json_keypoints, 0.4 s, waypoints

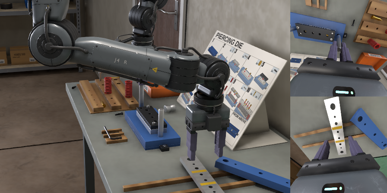R 373 -344 95, 1 0 -100, 100 -4 1, 61. L 342 92 142, -1 0 -100, 0 100 0, 15. Base. Camera -58 -1219 605, 28 89 -35, 96 -29 1
{"right": {"points": [372.9, -344.4, 214.6, 333.0, -342.7, 94.4, 414.0, -345.6, 94.8]}, "left": {"points": [342.4, 92.3, 262.3, 341.7, 109.8, 142.4, 341.8, 74.9, 142.3]}, "base": [0.0, 0.0, 0.000]}

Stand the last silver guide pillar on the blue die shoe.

{"right": {"points": [373.4, -344.6, 214.9, 333.5, -342.8, 94.7, 414.5, -345.7, 95.1]}, "left": {"points": [342.8, 94.7, 252.3, 342.2, 104.3, 132.3, 342.5, 84.3, 132.4]}, "base": [0.1, 0.2, 0.000]}
